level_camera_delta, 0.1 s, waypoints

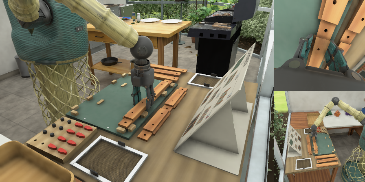R 4 447 727, -1 100 0, 85 0 -52, 47. Base. Camera 493, -3 48 88, 100 5 0

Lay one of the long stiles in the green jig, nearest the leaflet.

R500512500500501500483 B500500500
